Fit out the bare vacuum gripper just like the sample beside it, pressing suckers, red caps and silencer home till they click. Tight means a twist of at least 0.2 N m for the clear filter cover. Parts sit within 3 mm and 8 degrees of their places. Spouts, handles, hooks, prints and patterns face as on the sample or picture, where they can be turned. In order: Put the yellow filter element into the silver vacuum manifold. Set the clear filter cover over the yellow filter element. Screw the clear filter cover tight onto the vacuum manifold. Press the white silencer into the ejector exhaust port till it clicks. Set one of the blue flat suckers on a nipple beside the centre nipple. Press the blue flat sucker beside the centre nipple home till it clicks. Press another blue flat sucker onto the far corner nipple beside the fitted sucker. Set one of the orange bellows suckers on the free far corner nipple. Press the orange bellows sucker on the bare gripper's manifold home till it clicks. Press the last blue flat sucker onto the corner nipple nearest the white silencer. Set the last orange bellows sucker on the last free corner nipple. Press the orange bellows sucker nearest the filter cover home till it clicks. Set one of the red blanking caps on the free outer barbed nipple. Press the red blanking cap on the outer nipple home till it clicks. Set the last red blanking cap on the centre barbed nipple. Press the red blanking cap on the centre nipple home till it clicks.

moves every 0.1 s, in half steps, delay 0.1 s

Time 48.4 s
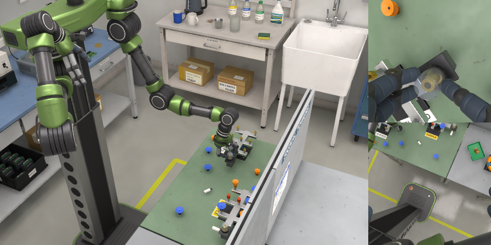C538 R409674551539592505500505400126t500425646i512574647m488574647e400691480 L547837617534594505407534487022t500520645i512481646m488481646e466772652

L502498511500644500500i500506498m500507498
L504498510502646499500t500490497
L505498508502646499500
L507498507502646499500i500505498m500506498
L507498507502646499500
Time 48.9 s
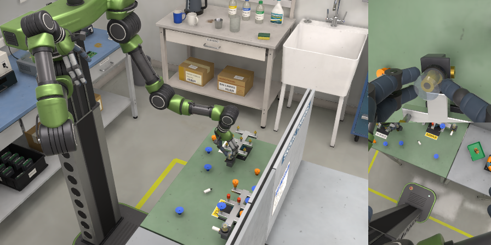C538 R410674551539592505500505400126t500425646i512574647m488574647e400691480 L548837617522594474439534572022t500520645i512481646m488481646e467772653

L508498505502646499500t500491497
L509498504499648498500
L510498501499648498500t500490497i500506498m500507498
L509498499499648498500
L508498497501646497500
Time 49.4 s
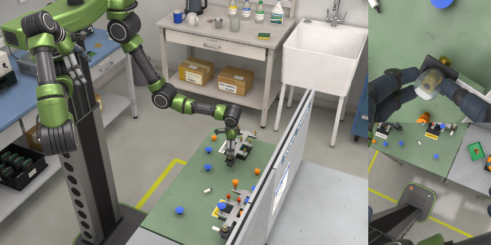C538 R410674551539592505500505400126t500425646i512574647m488574647e400691480 L548837618491594467521534592022t500520645i512481646m488481646e469770652

L507498496500646496500
L506498494498646497500
L503498493498646497500
L502498492499646498500
L500498493499638498500
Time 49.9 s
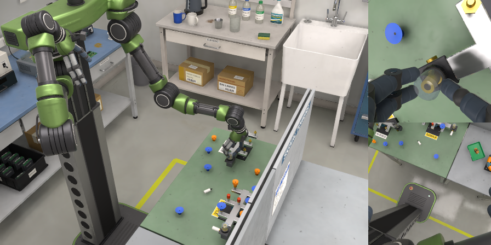C538 R410674551539592505500505400126t500425646i512574647m488574647e400691480 L549837617467594490589534530022t500520645i512481646m488481646e472769651

L500498493499600498500
L501498497497556499500
L499498498497522499500
hold
hold
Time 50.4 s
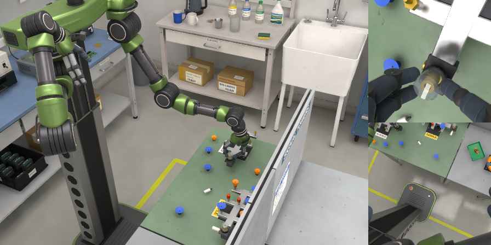C538 R409674551539592505500505400126t500425646i512574647m488574647e400691480 L549837617467594508592534480022t500520645i512481646m488481646e472768650

hold
L498498501500494500500t500496499i500503499m500503499
L499498503500488500500t500501500i500501500m500501500
L499498503500472500500t500502500i500499500m500499500
L499498506500452500500t500503500i500497500m500497500
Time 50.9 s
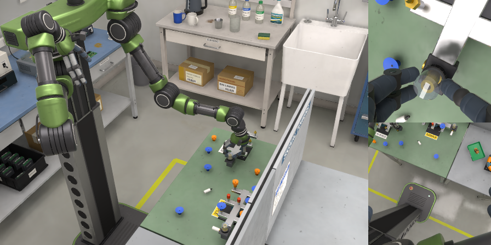C538 R410674551539592505500505400126t500425646i512574647m488574647e400691480 L549837617467594506593534483024t500521645i512480646m488480647e472768650

L499498506500418500500t500503500i500496500m500496500
L498500508500388500500t500504500i500495500m500496500
L496500509500368500500i500497500
L495500510500358500500i500498500m500498500
L494498509500356500500t500502500i500499500
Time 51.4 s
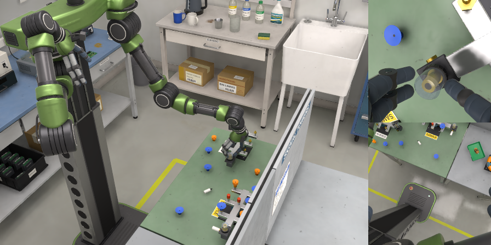C538 R410674551539592505500505400126t500425646i512574647m488574647e400691480 L549837617471594481579534551034t500526645i512475646m488475647e471769651

L494498509500354500500i500499500m500499500
L494498506502356499500
L493500504502356499500i500499500
L492500503502356499500
L492500503500354500500
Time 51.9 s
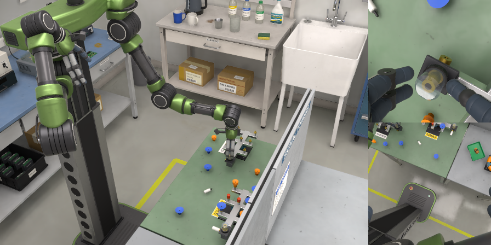C538 R410674551539592505500505400126t500425646i512574647m488574647e400691480 L548837617501594466498534594036t500527645i512474646m488474647e468771653

L493498500500354500500
L493498500500354500500
L493500500501356502500
L494500499499356503500
L496500498498356501500
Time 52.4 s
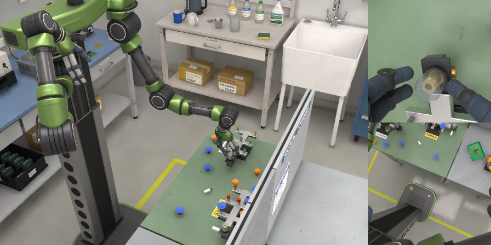C538 R409674551539592505500505400126t500425646i512574647m488574647e400691480 L548837617528594480424534556036t500528645i512474646m488474647e466772653

L497498495500354500500
L498498497500354500500
L498498497498354501500
L500498496498354501500
L502498496498354501500
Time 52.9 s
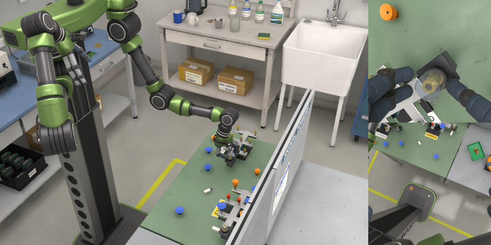C538 R410674551539592505500505400126t500425646i512574647m488574647e400691480 L548837616532594513413535464036t500528645i512474646m488474647e467771651

L503498498498354501500
L504500500498354501500
L504500500500356500500
L504498500500356500500
L506498501499356498500
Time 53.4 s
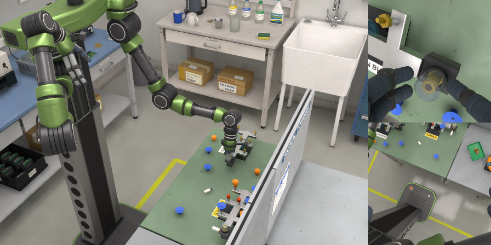C538 R410674551539592505500505400126t500425646i512574647m488574647e400691480 L549837616505594534485535407036t500528645i512474646m488474647e470769650

L505498504499354498500
L504498507499354498500
L503498505499362498500
L504498502499400498500
hold
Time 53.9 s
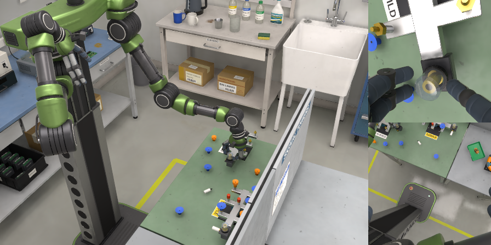C538 R410674551539592505500505400126t500425646i512574647m488574647e400691480 L549837616473594521574534442036t500528645i512474646m488474647e472768650

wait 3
L498500504
hold
hold
L498498504
L498498504
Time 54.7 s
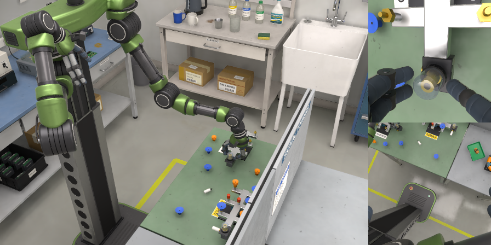C538 R410674551539592505500505400126t500425646i512574647m488574647e400691480 L549837616471594519579534449036t500528645i512474646m488474647e472768650

hold
L498498504
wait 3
L499500503500504500500t500496500i500504500m500505500
L498500501500510500500
L498500501500526500500t500496500m500505500
L497498499500546500500t500496500i500504500m500504500
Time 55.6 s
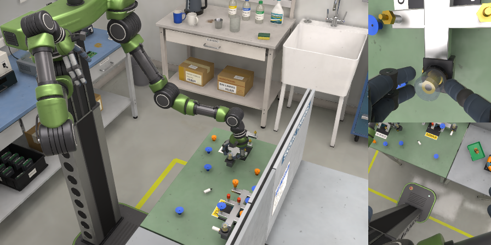C538 R410674551539592505500505400126t500425646i512574647m488574647e400691480 L549837617472594520577534446030t500524645i512477646m488478647e472768650

L494498499500580500500t500499500i500501500m500501500
L492498498498610501500t500494498i500504499m500505498
L490498499498632501500t500489496i500507498m500508497
L490500499498642501500t500491497i500505498m500506498
L489500502498646501500t500491497i500504499m500506498
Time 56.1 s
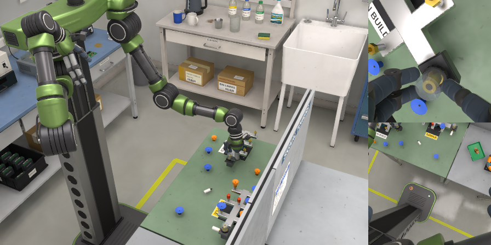C538 R410674551539592505500505400126t500425646i512574647m488574647e400691480 L549837616493594534520534408023t500522644i512482645m488481646e470769650

L489498502498646501500t500490497i500504499m500507498
L489498505498646501500t500488496i500506498m500508497
L490498506500646500500t500487496i500507498m500509497
L491498508500646500500t500486495i500509497m500511496
L492498510501644502500
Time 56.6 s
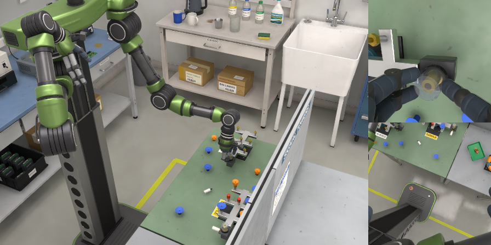C538 R410674551539592505500505400126t500425646i512574647m488574647e400691480 L548838616525594523432534436022t500521644i512481645m488482646e467771651

L496498512501644502500t500485495i500510497m500512496
L496498512501644502500
L499498513501646502500
L500498512500646500500
L501498513500646500500
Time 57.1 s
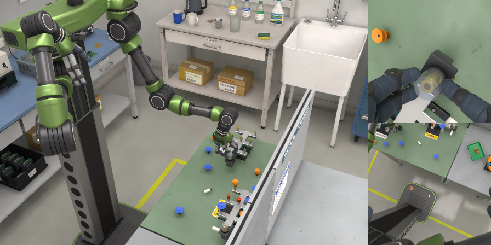C538 R409674551539592505500505400126t500425646i512574647m488574647e400691480 L548838617533594491409534525021t500520644i512482645m488482646e466772652

L503498512500646500500
L505498511502646499500t500487495
L505498508502646499500
L507498507502646499500
L508498505502646499500
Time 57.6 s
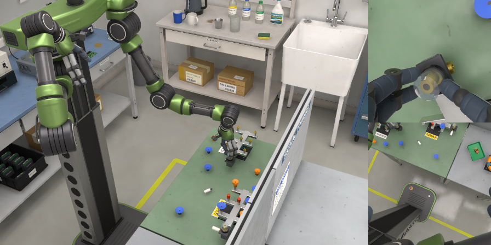C538 R409674551539592505500505400126t500425646i512574647m488574647e400691480 L548838618509594467474534590021t500520644i512481646m488482646e468771653

L508498505502646499500
L508498502499646498500
L507498500499644498500
L506498498499644498500
L505498497499646498500t500488496m500511496
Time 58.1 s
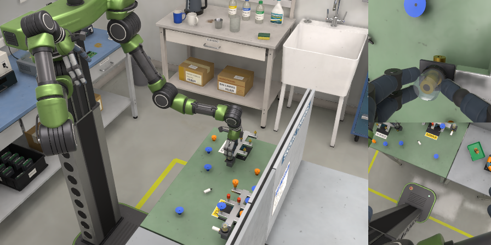C538 R410674551539592505500505400126t500425646i512574647m488574647e400691480 L549838618479594472556534576021t500520644i512481646m488481646e470770652

L502498496499646498500
L501498494499646498500
L500498496499638498500
L501498497499600498500
hold
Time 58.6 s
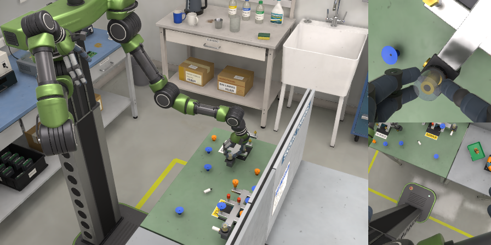C538 R410674551539592505500505400126t500425646i512574647m488574647e400691480 L549838617466594504593534487021t500520644i512482646m488481646e472768650

hold
L499498503500506500500
hold
hold
hold
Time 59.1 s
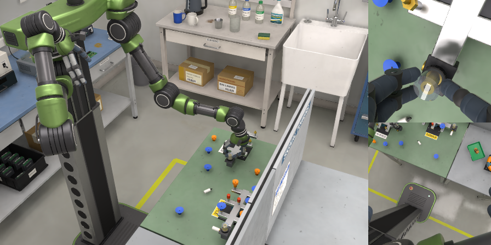C538 R410674551539592505500505400126t500425646i512574647m488574647e400691480 L549838617467594508592534479021t500520644i512482646m488481646e472768650

L499498503500494500500t500494498i500505498m500506498
L499498503500486500500t500501500i500501500m500501500
L498498504500470500500t500502500i500499500m500499500
L499498506500452500500t500503500i500497500m500497500
L498498508500420500500t500503500i500496500m500496500
L498498508500390500500t500503500i500496500
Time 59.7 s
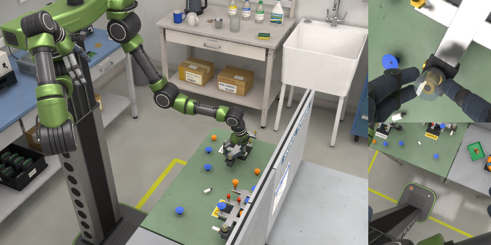C538 R409674551539592505500505400126t500425646i512574647m488574647e400691480 L549838617466594503594534491026t500523644i512480646m488479646e472768650

L496498509500368500500i500497500m500497500
L495500510500358500500i500497500m500497500
L494500509500354500500t500502501i500497501
L494500509500354500500
L494498506500354500500m500499500
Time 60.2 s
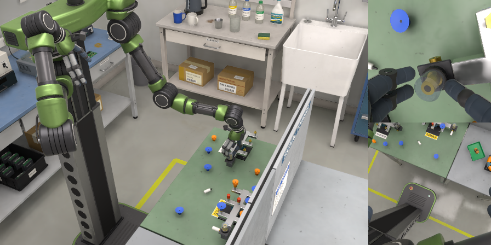C538 R410674551539592505500505400126t500425646i512574647m488574647e400691480 L548838618478594473560534572034t500526645i512475646m488475646e470770652

L493500504500356500500
L492500503501356502500
L491500501501356502500
L493498500501354502500
L493498500503354501500
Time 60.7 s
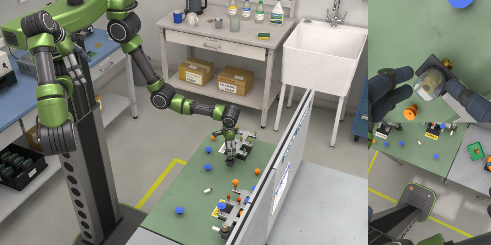C538 R410674551539592505500505400126t500425646i512574647m488574647e400691480 L548838618511594467470534589036t500527645i512474647m488474646e467772653

L494498499501356502500
L494500499500356500500
L496500498500356500500
L496500498500354500500
L498498497500354500500
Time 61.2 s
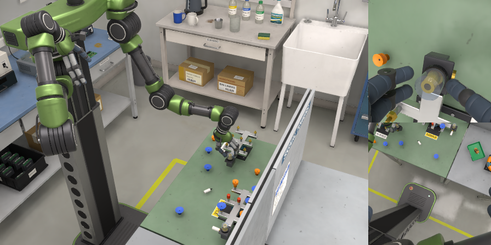C538 R410674551539592505500505400126t500425646i512574647m488574647e400691480 L548838617533594489411534530036t500527645i512474647m488474646e466772652

L498498497498354501500
L500498496498354501500
L502498496498354501500
L503498498498354501500
L503498498498356501500
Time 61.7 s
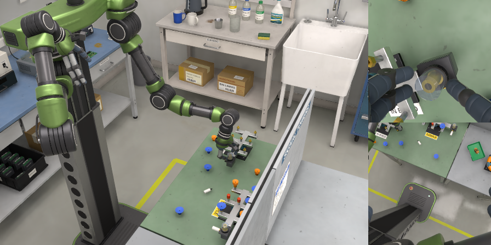C538 R410674551539592505500505400126t500425646i512574647m488574647e400691480 L548838616526594522428535440036t500527645i512474647m488474646e468771651

L504500500498356501500
L506498501499356498500
L507498503499354498500
L505498504499354498500
L503500505499354498500
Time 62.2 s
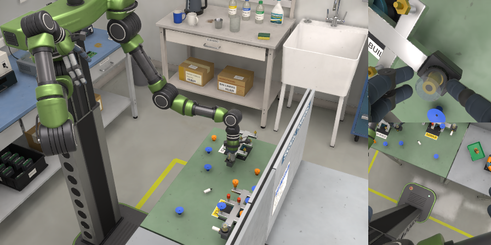C538 R410674551539592505500505400126t500425646i512574647m488574647e400691480 L549838617491594533523535409036t500527645i512474647m488474646e471769650

L503500505499362498500
L504498502499400498500
hold
hold
hold
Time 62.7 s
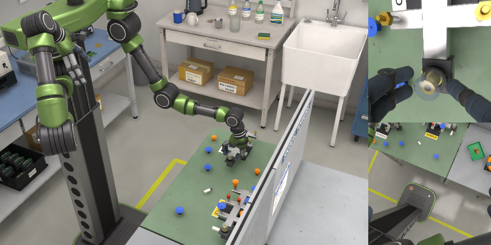C538 R410674551539592505500505400126t500425646i512574647m488574647e400691480 L549838617472594519578534448036t500527645i512474647m488474646e472768650

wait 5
L498498501
hold
hold
L499498503500502500500t500495500i500505500m500505500
L499498503500504500500
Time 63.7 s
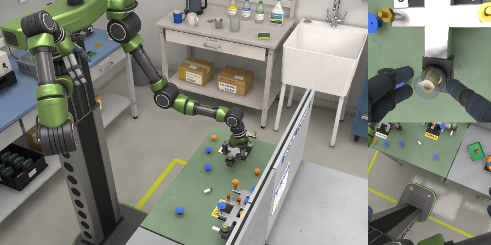C538 R410674551539592505500505400126t500425646i512574647m488574647e400691480 L549837616472594519579534449035t500526645i512475647m488474646e472768650

L499498503500506500500t500495500i500505500
L497498502500510500500t500495500i500505500m500505500
L497500502500518500500t500495500i500505500m500505500
L496500500500532500500t500501500i500505500m500501500
L494500499500566500500t500494498i500505499m500504499
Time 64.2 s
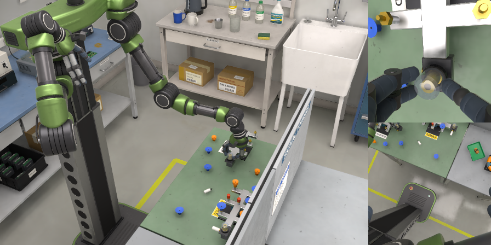C538 R410674551539592505500505400126t500425646i512574647m488574647e400691480 L549837616474594521573534441024t500522646i512481647m488480647e472768650

L492500498498602501500t500481492i500513495m500513495
L492500498498628501500t500470485i500521490m500522491
L490500499498640501500t500468483i500524489m500523490
L489498502500644500500
L490496504500644500500t500471485m500523490
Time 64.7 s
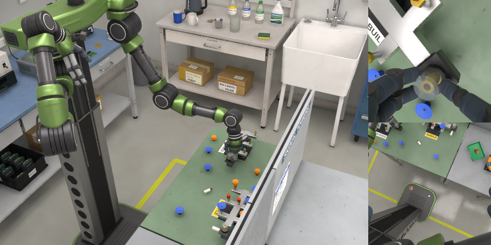C538 R410674551539592505500505400126t500425646i512574647m488574647e400691480 L548838616498594534506534406019t500519644i512482646m488482646e470770650

L490496506500644500500
L491496508501644502500i500524489
L493498507501644502500
L494498509501644502500
L495496510501644502500
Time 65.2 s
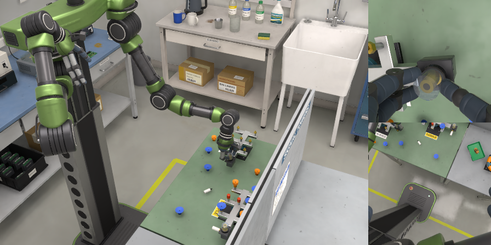C538 R410674551539592505500505400126t500425646i512574647m488574647e400691480 L548838616528594520424534445019t500519644i512482646m488482646e467771651

L497496511500644500500
L499496513500644500500
L500496512502644499500
L502496511502644499500
L504496510502644499500
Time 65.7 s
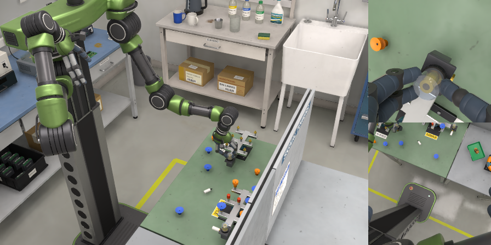C538 R409674551539592505500505400126t500425646i512574647m488574647e400691480 L547838617531594487413534535019t500519644i512482646m488482646e466772653

L505496508502646499500
L507496507502646499500
L506496506502646499500
L508496505500642500500
L507496503499630498500
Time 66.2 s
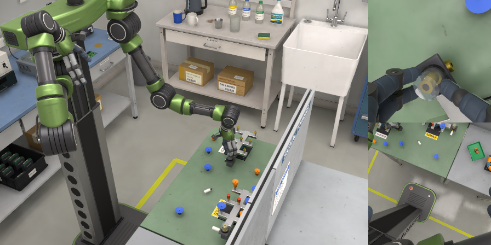C538 R410674551539592505500505400126t500425646i512574647m488574647e400691480 L548838618505594467483534593019t500519644i512482646m488482646e468771653

L506498501499616498500
L497500502500484500500t500471486i500526488
L489500502t500473487i500529486m500519491
hold
hold
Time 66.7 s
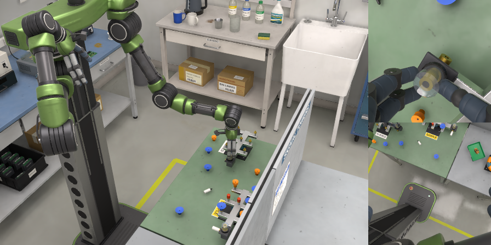C538 R410674551539592505500505400126t500425646i512574647m488574647e400691480 L549838618500594467499533594018t500517643i512480647m488485645e469770652

hold
L493500500498508501500
L493500500498518501500
L493500500498524501500
L493500500498526501500
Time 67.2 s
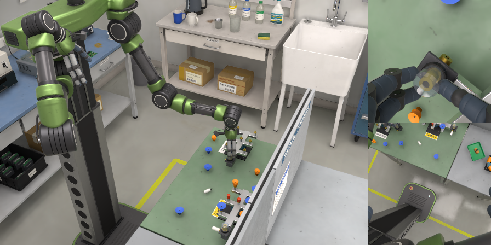C538 R410674551539592505500505400126t500425646i512574647m488574647e400691480 L549838618499594467502533594018t500517643i512480647m488485645e469770652

L494500499498528501500
L494500499498528501500
L494500499498530501500
L493500500498528501500
L493500500498524501500t500474488i500530485m500518492
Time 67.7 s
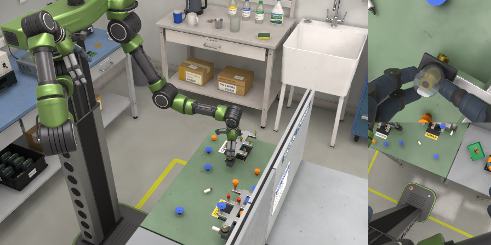C538 R410674551539592505500505400126t500425646i512574647m488574647e400691480 L549838618492594468520533592018t500517643i512480647m488485645e470770652

L493500500498520501500
L497498502500496500500
hold
hold
hold
